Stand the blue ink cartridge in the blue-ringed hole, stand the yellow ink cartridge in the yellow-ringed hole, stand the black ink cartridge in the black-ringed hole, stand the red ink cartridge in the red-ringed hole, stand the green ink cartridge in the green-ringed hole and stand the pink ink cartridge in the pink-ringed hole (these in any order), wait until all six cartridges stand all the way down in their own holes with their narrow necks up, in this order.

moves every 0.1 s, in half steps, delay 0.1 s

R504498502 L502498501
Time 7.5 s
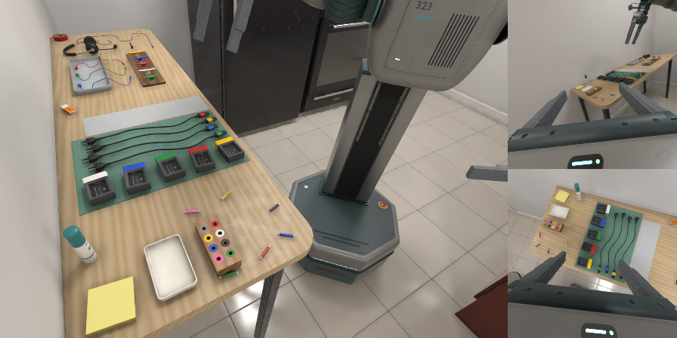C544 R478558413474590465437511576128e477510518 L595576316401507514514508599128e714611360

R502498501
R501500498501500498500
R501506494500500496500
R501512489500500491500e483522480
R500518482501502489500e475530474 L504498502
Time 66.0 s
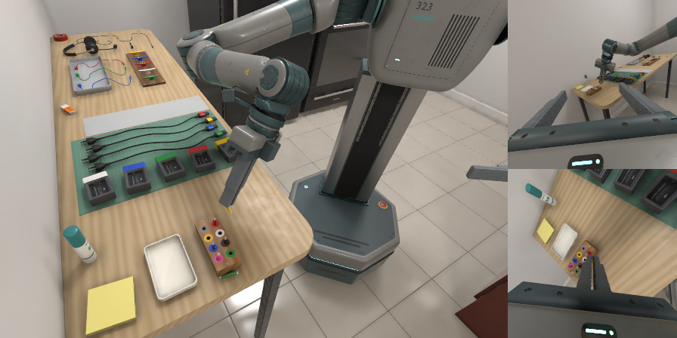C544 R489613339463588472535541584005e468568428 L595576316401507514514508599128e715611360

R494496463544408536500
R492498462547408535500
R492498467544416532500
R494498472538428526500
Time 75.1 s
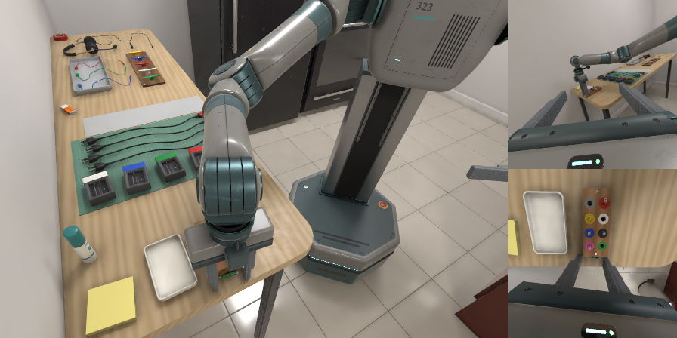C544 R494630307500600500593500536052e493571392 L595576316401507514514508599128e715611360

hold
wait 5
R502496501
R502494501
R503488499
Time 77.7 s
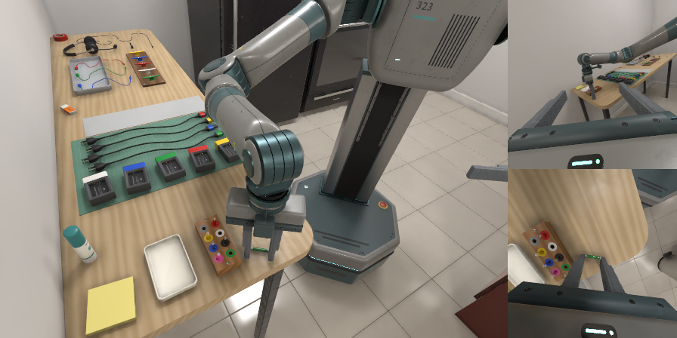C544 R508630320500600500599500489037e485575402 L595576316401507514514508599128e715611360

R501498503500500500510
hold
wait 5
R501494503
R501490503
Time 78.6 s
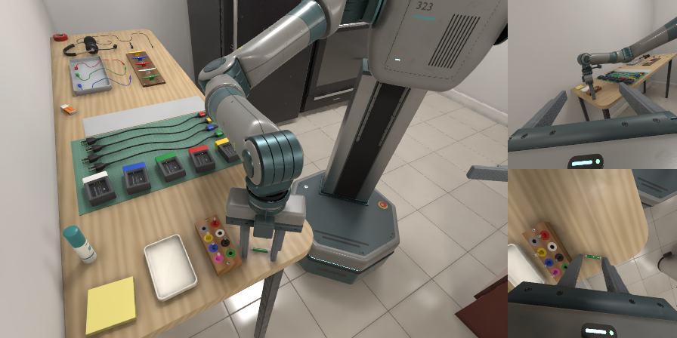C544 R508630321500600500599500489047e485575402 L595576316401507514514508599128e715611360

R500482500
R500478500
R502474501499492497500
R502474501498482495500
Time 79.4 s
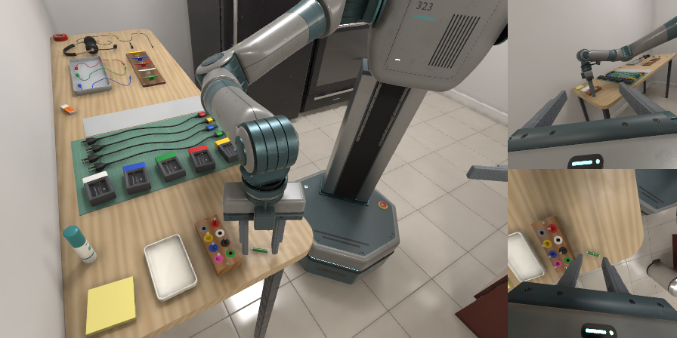C544 R508624320506600499599494512047e483571403 L595576316401507514514508599128e715611360

R502490505485412477500
R502490505481410477500
R501492507476410476500
R498492508473410477500
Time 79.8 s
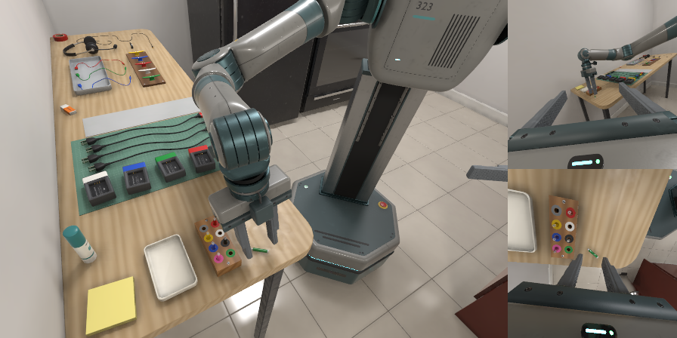C544 R508622321521598498578484560047e481571406 L595576316401507514514508599128e715611360

R497494510469412477500
R498494508467414476500
R497496510470426480500
R498498508474442485500
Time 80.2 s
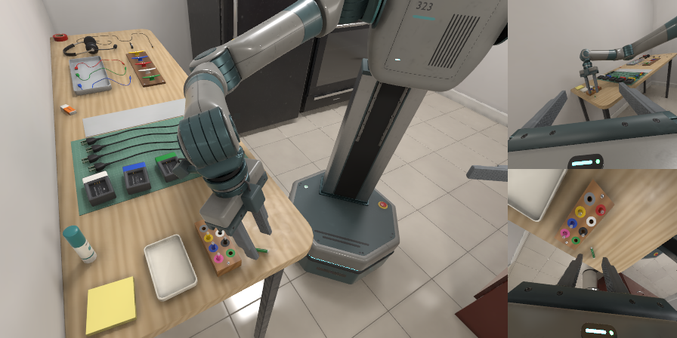C544 R508622322537593496535490593047e479572409 L595576316401507514514508599128e715611360

R499502506480460490500
R500504504487476495500
hold
hold
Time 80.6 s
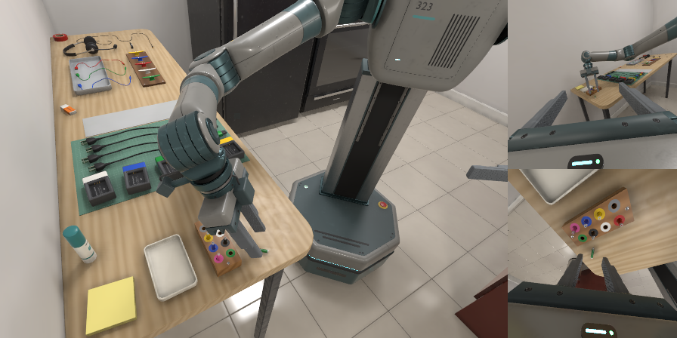C544 R507622323543590495512499599047e479573411 L595576316401507514514508599128e715611360

hold
R502498501500500500500
hold
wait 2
R501506503500502500469
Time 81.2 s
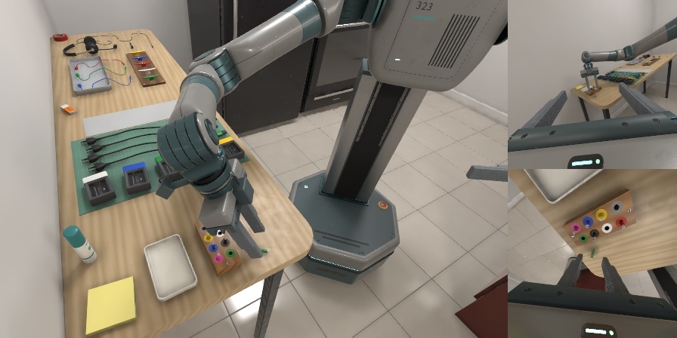C544 R507622323543590495511500599047e479573411 L595576316401507514514508599128e715611360

R501516503
R501524503500504500500
R502526501
R502522501
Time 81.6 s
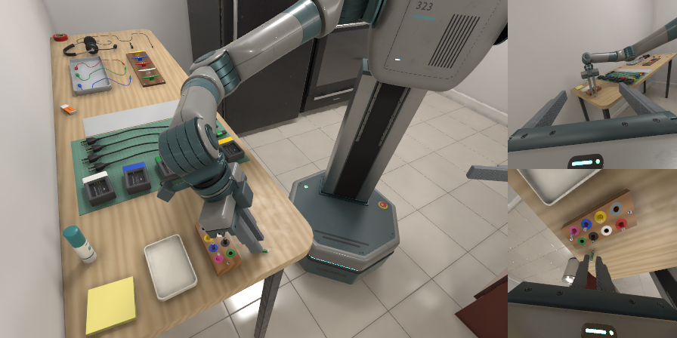C544 R507625323543590495513500599016e479575411 L595576316401507514514508599128e715611360

R502516501
R502512501
R502508501
hold
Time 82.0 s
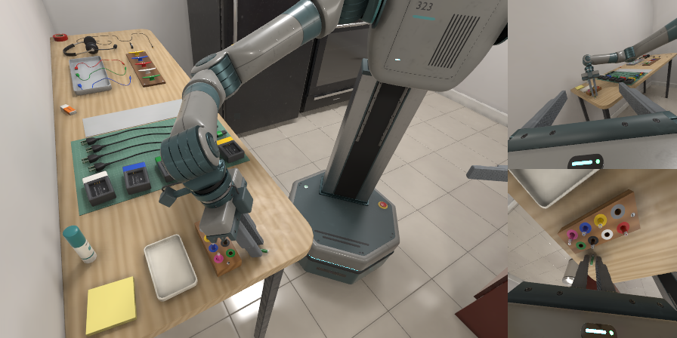C544 R507629323543590494513500599016e479576412 L595576316401507514514508599128e715611360

R501500503
hold
hold
R501500503500502500483
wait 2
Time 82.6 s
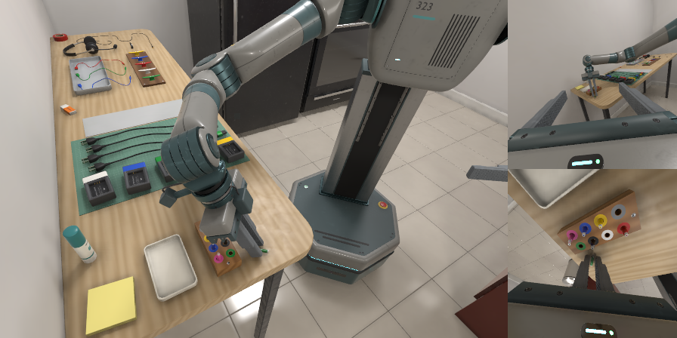C544 R507629323543590494514500599006e479576412 L595576316401507514514508599128e715611360

hold
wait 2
R501492503
R501476503e496484494
R501454503495494504500
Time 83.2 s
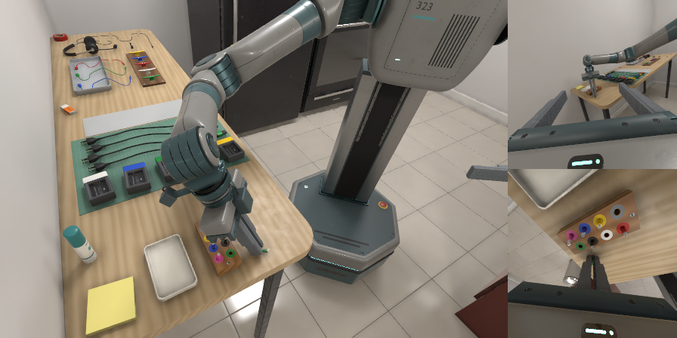C544 R507628323543590494514500599006e479576412 L595576316401507514514508599128e715611360

R499432502489488512500
R495430502482478527500
R490438502475466541500
R486456502469458552500
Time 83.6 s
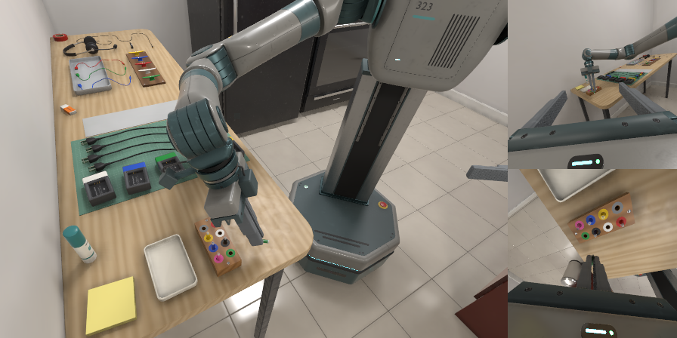C544 R506617323532594489502510599006e476570414 L595576316401507514514508599128e715611360

R484470501468452558500
R481480502472450562500
R482486500478448565500
R482492500484450566500
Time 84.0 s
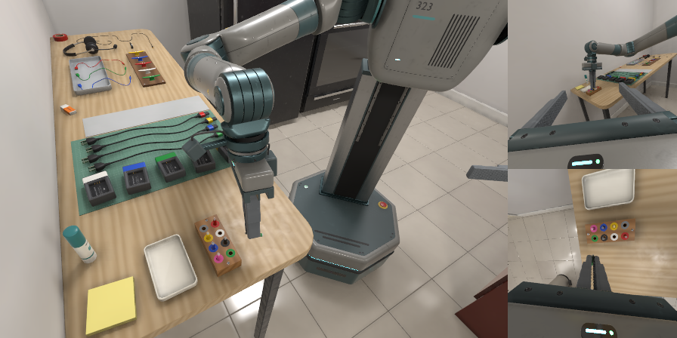C544 R503613323502597477467522592006e473566416 L595576316401507514514508599128e715611360

R480494499488450568500
R480496499492456563500
R484498501497464555500
R488498501499474542500
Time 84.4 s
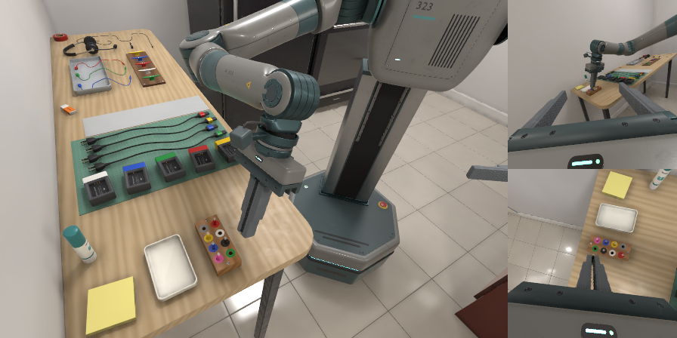C544 R499613323473591468438509578006e473564415 L595576316401507514514508599128e715611360

R493500501499482529500
R495500502501490516500
hold
hold
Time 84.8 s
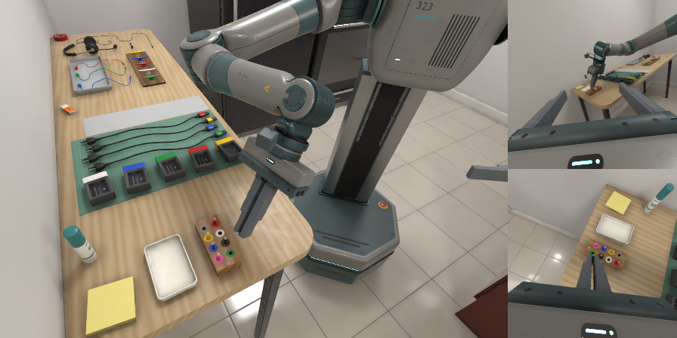C544 R498613322464587466431500572006e473564414 L595576316401507514514508599128e715611360

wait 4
R502498501
hold
hold
R492506494
R482512486501500498500
R475520478
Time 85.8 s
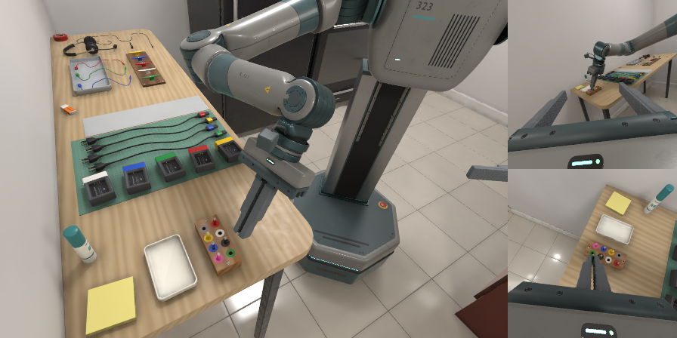C544 R497614322464587466431500572006e474564414 L595576316401507514514508599128e715611360

R473522475
R475520478
R480516483
R486510488
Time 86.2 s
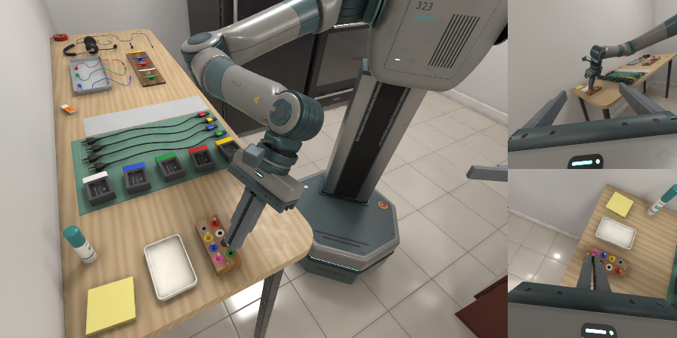C544 R493618318465588467431500572006e474565414 L595576316401507514514508599128e715611360

R491506491497500501500
R496504495495500506500
R498500499490500511500
R501498503483500520500
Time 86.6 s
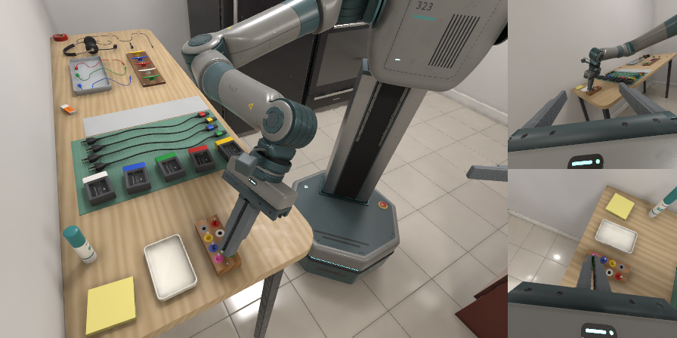C544 R491620316463586465431500572006e474566414 L595576316401507514514508599128e715611360

R503498504476500526500
R506500505470500532500
R507500508467500535500
R507500508467500535500
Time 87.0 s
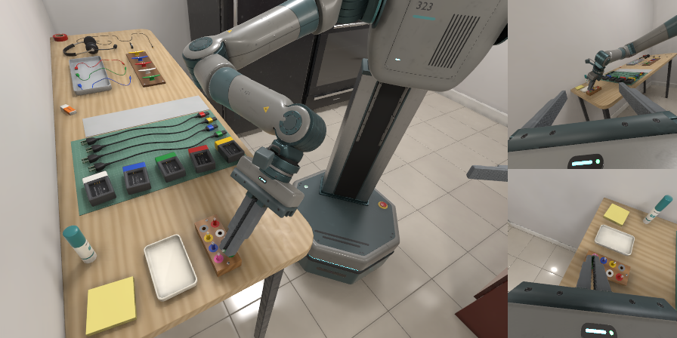C544 R492620316451574454431500572006e474570417 L595576316401507514514508599128e715611360

R509502509467500533500
R509504509471500530500
R510506507476500526500
R508506506484500519500
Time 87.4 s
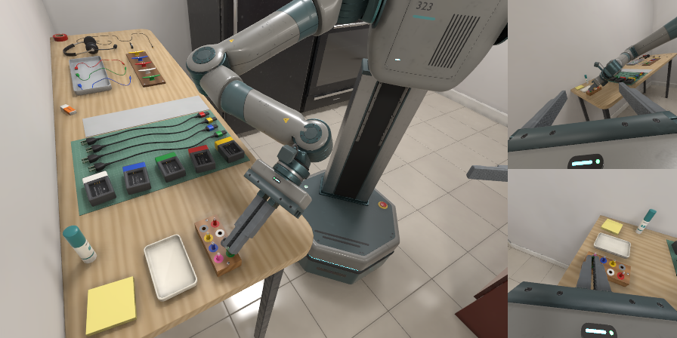C544 R493620318439553441431500572006e476577419 L595576316401507514514508599128e715611360

R504504505490500511500
hold
hold
hold
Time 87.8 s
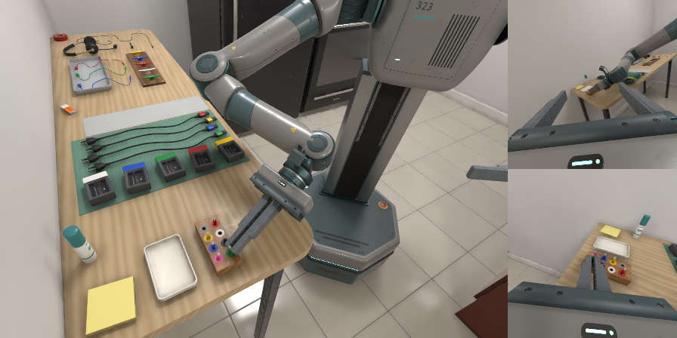C544 R493621318436546438431500572006e477579419 L595576316401507514514508599128e715611360

R502498501500500500515
R502498501500500500510
hold
R501498503
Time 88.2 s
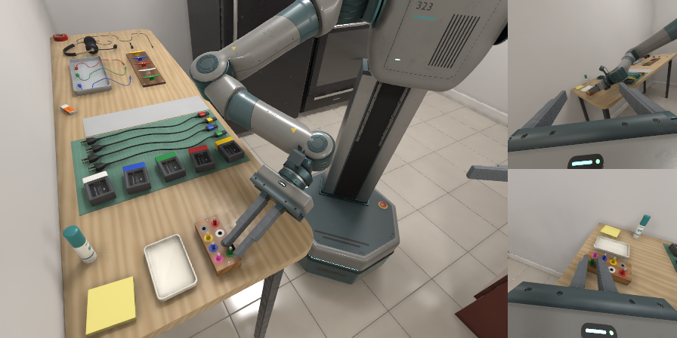C544 R493621318436546438431500572016e477579419 L595576316401507514514508599128e715611360

hold
hold
R501496503
R503488504
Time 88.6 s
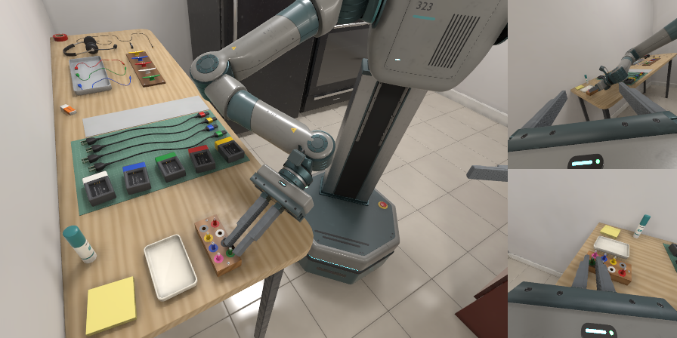C544 R493621318436546438431500572016e477579419 L595576316401507514514508599128e715611360

R504476505
R509460509505500496500
R513450514512500490500
R518446518518500482500
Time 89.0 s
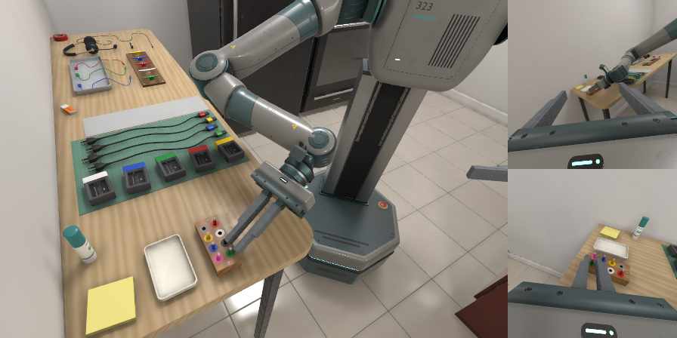C544 R494617319436547439431500572016e476576418 L595576316401507514514508599128e715611360

R521452520520500479500
R517466515515500483500
hold
hold
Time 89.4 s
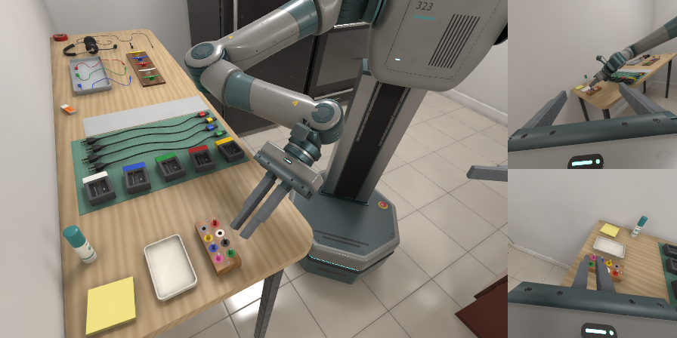C544 R497610322442560444431500572016e474571417 L595576316401507514514508599128e715611360

hold
hold
hold
R509486509504500497540
R519474519506500492540
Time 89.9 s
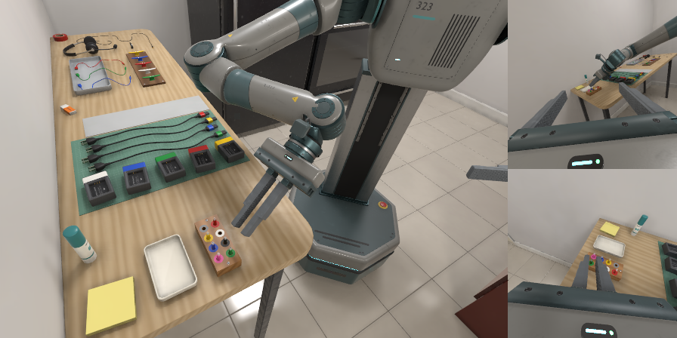C544 R497610322442560445431500572018e474571417 L595576316401507514514508599128e715611360

R535460533514500485540
R548452547521500477540
R561444561529500470540e496454478
R573438569533500465532e495430470
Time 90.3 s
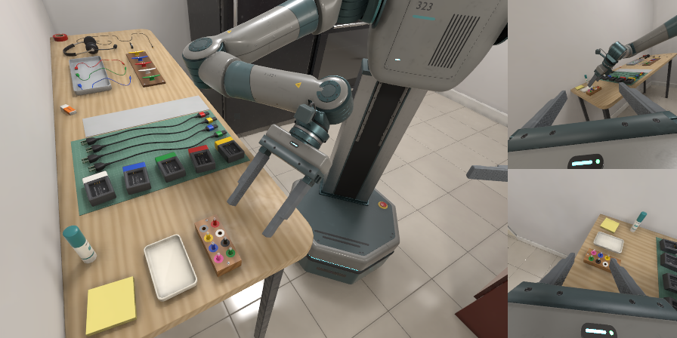C544 R503604328449570451431500572109e474566415 L595576316401507514514508599128e715611360

R570440565533500467500e492416471
R558446554527500473500e494420477
R539460538519500481500e497438485
R523472525513502489500e496454491
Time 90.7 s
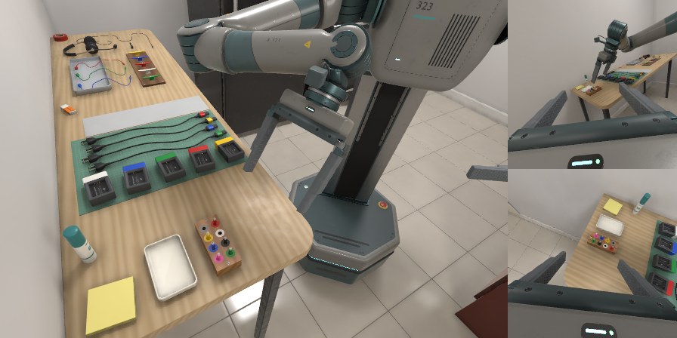C544 R514594338463585464430500572128e472553411 L595576316401507514514508599128e715611360

R511484514e498476495
hold
R503496504501500498500
R502498501
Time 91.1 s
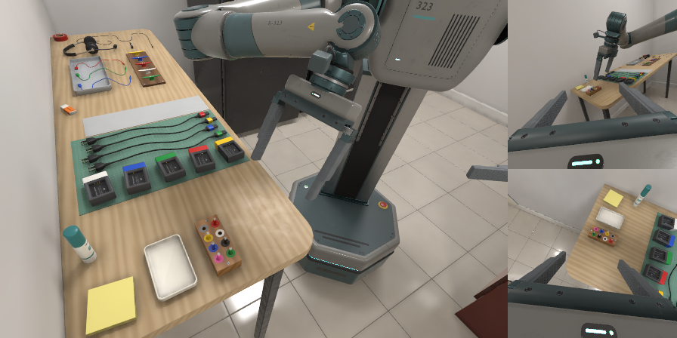C544 R516591340466588468431500572128e472550411 L595576316401507514514508599128e715611360

hold
hold
hold
hold
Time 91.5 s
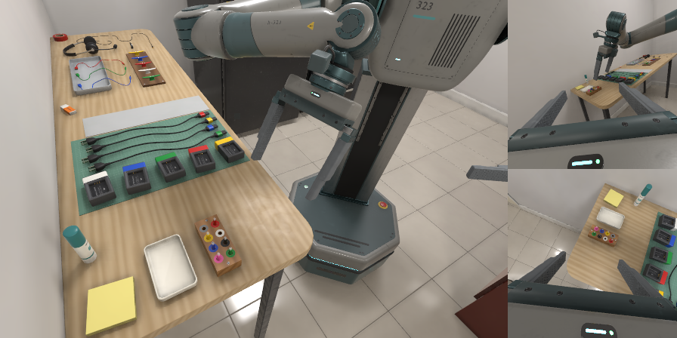C544 R516591340466588468431500572128e472550411 L595576316401507514514508599128e715611360

hold
hold
hold
hold
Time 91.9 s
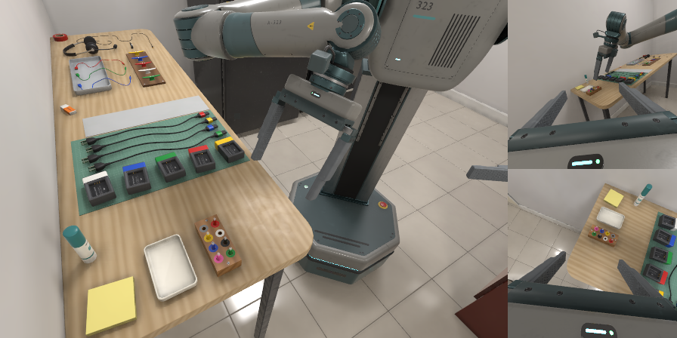C544 R516591340466588468431500572128e472550411 L595576316401507514514508599128e715611360

hold
hold
hold
hold
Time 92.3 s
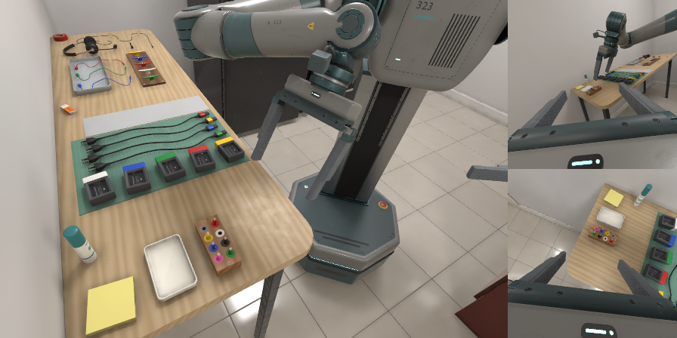C544 R516591340466588468431500572128e472550411 L595576316401507514514508599128e715611360

hold
hold
hold
hold
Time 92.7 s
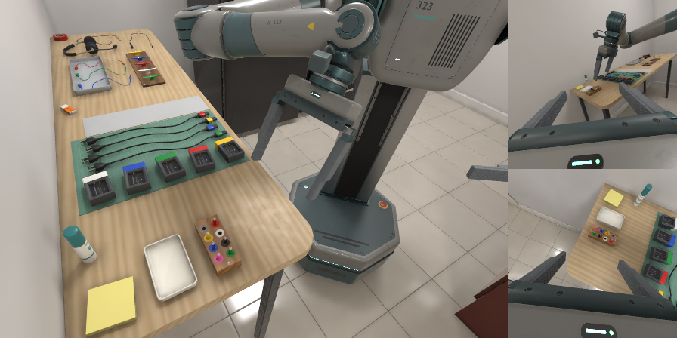C544 R516591340466588468431500572128e472550411 L595576316401507514514508599128e715611360

done
